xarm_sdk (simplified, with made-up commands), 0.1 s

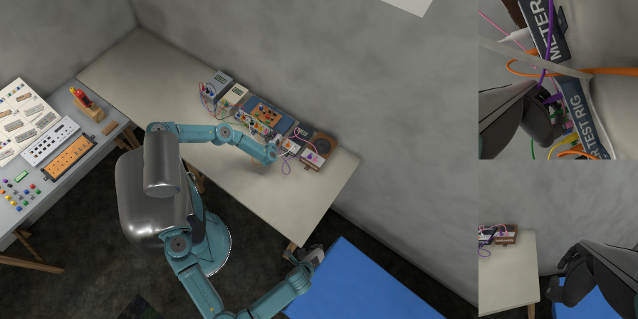R 518 -351 262, 0 50 -87, 100 1 0, 9, tips 18 30 107, 18 64 108, 6 44 74. L 597 323 53, -17 90 -40, -98 -21 -6, 0, tips 16 -37 106, 18 -57 109, 7 -45 62. Base. Camera 237 -497 1527, 9 43 -90, 96 -28 -3
right.set_servo_cartesian([518.3, -350.9, 261.6, 179.9, -29.9, 90.8])
right.set_gripper_position(80)
right.move_thumb(18.0, 29.8, 106.6)
right.move_index(17.7, 64.1, 107.8)
right.move_middle(6.5, 43.5, 73.9)
left.set_servo_cartesian([596.6, 323.1, 52.7, -171.8, 66.1, -70.6])
left.set_gripper_position(0)
left.move_thumb(15.9, -37.4, 105.7)
left.move_index(18.3, -57.2, 108.6)
left.move_middle(6.6, -45.0, 62.3)
base.move(0.0, 0.0, 0.0)

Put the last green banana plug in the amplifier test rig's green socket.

right.set_servo_cartesian([519.2, -350.5, 261.8, 179.9, -29.9, 90.7])
right.set_gripper_position(82)
right.move_thumb(17.4, 28.9, 106.4)
right.move_index(17.8, 64.7, 107.4)
right.move_middle(6.4, 43.6, 73.2)
left.set_servo_cartesian([594.3, 322.8, 53.8, -173.4, 66.1, -72.1])
left.move_thumb(22.0, -63.1, 85.7)
left.move_index(25.4, -30.8, 86.4)
left.move_middle(6.6, -45.0, 62.2)
